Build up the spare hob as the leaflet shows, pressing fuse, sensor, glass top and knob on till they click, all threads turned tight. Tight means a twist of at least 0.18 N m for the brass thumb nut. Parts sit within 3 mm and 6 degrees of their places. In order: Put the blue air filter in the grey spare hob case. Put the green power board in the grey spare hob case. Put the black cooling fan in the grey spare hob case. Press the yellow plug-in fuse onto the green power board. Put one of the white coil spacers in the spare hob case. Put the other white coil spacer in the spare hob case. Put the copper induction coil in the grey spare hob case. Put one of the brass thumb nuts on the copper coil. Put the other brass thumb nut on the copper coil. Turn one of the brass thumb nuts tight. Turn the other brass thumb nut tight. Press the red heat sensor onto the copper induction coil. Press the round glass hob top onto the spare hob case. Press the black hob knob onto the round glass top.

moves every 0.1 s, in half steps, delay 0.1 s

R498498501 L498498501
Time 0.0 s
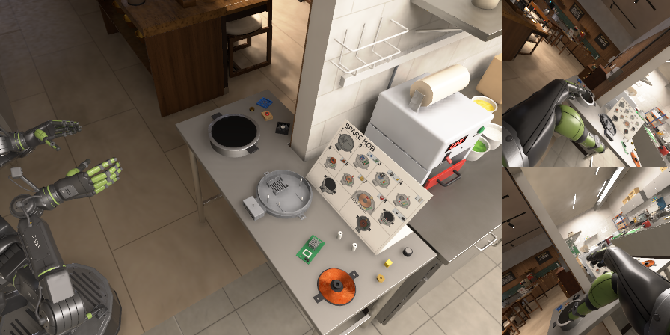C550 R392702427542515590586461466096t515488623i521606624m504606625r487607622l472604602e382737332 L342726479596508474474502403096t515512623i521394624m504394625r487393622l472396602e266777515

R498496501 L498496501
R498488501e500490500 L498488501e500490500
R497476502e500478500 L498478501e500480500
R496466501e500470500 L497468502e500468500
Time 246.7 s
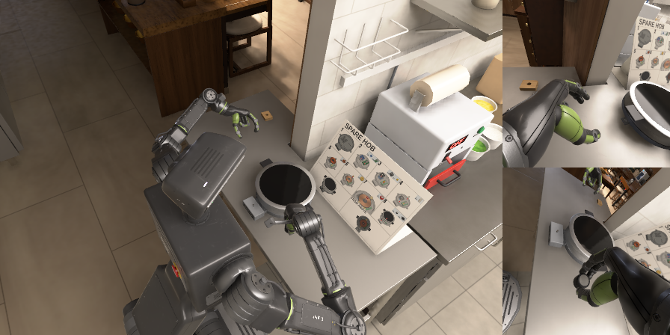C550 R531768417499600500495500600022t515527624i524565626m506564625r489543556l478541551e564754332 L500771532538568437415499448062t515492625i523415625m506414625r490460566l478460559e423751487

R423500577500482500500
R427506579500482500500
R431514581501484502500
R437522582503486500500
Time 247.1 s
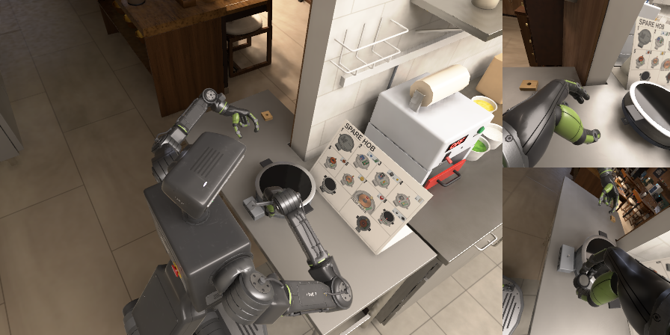C550 R516770435498600499482501598022t515527624i524565626m506564625r489543556l478541551e559755354 L500771532538568437415499448062t515492625i523415625m506414625r490460566l478460559e423751487

R447532572503488500500
R460542560503490500500
R472550543503492500500i498490497m500495499
R486552525503494500500
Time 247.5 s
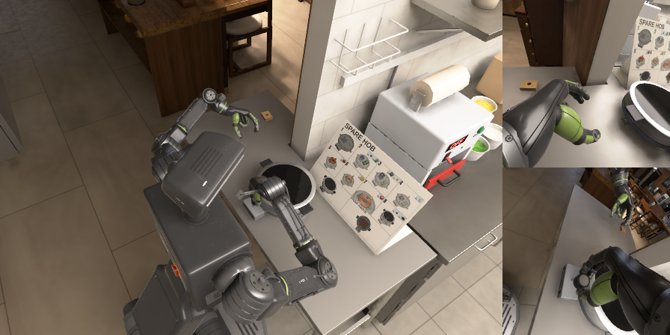C550 R506778449498600499474500596022t515527624i524565626m506564625r489543556l478541551e551757365 L500771532538568437415499448062t515492625i523415625m506414625r490460566l478460559e423752487

R496540508
R500518500
R500502497500500500500
hold
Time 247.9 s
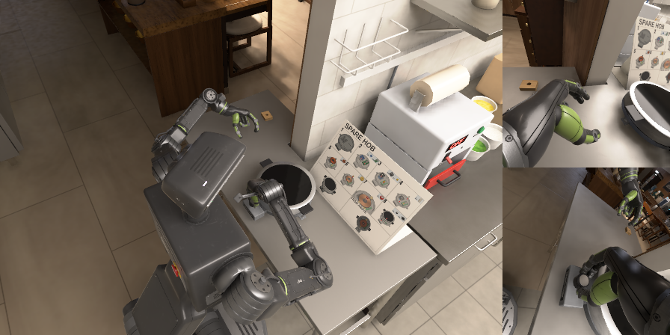C550 R506784450498600500472500596022t515527624i524565626m506564625r489543556l478541551e550759364 L500771532538568437415499448062t515492625i523415625m506414625r490460566l478460559e423752487

hold
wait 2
R502498496
hold
hold
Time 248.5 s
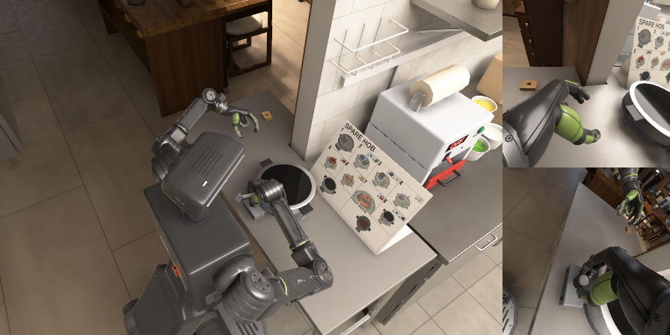C550 R506784450498600500472500596022t515527624i524565626m506564625r489543556l478541551e550759364 L500771532538568437415499448062t515492625i523415625m506414625r490460566l478460559e423752487

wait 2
R500500497
R500502497
R500504497
R500506497
R500508497
